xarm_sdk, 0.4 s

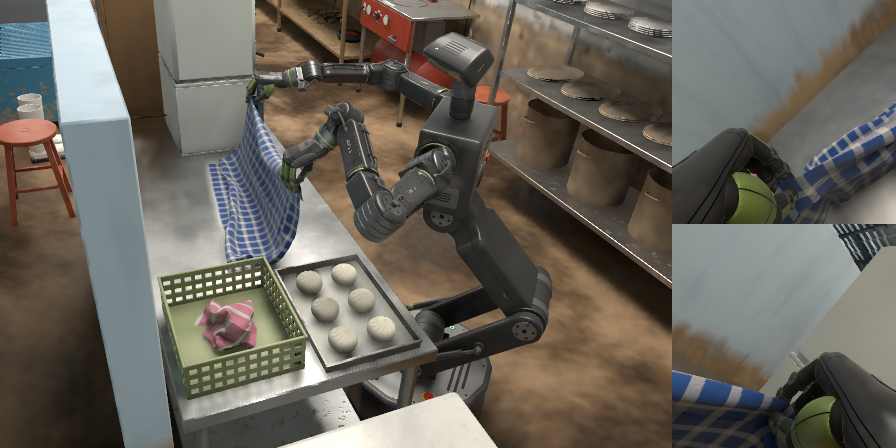R 720 -76 1040, 53 24 -81, 74 34 58, 0, tips 18 42 122, 22 56 125, 3 46 125, -13 47 122, -28 49 109. L 352 370 1044, 8 3 -100, -83 -56 -8, 0, tips 17 -44 122, 21 -58 125, 4 -51 126, -12 -48 122, -28 -51 109. Camera -194 1588 1804, 28 -79 -55, -93 -37 7
right.set_servo_cartesian([719.8, -75.6, 1039.6, 144.5, 0.3, 114.4])
right.set_gripper_position(0)
right.move_thumb(17.8, 42.2, 122.0)
right.move_index(22.0, 55.9, 125.3)
right.move_middle(3.1, 45.6, 125.2)
right.move_ring(-12.8, 47.4, 121.8)
right.move_little(-27.7, 48.6, 109.3)
left.set_servo_cartesian([351.8, 370.1, 1044.0, -175.5, -1.1, -56.0])
left.set_gripper_position(0)
left.move_thumb(17.1, -43.7, 121.6)
left.move_index(20.9, -58.4, 125.3)
left.move_middle(4.1, -51.5, 126.0)
left.move_ring(-12.4, -48.4, 122.0)
left.move_little(-27.7, -50.9, 109.3)

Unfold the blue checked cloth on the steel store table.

right.set_servo_cartesian([677.8, -118.5, 974.9, 157.4, -0.1, 118.0])
right.move_thumb(17.5, 56.1, 116.0)
right.move_index(20.5, 43.9, 120.5)
right.move_middle(4.4, 40.5, 122.2)
right.move_ring(-12.8, 48.0, 121.8)
right.move_little(-27.7, 49.0, 109.4)
left.set_servo_cartesian([309.3, 324.2, 977.0, -192.3, -1.0, -55.2])
left.move_thumb(17.1, -57.9, 115.5)
left.move_index(20.5, -47.2, 120.2)
left.move_middle(4.7, -43.8, 121.8)
left.move_ring(-12.5, -48.8, 122.0)
left.move_little(-27.5, -51.4, 109.3)
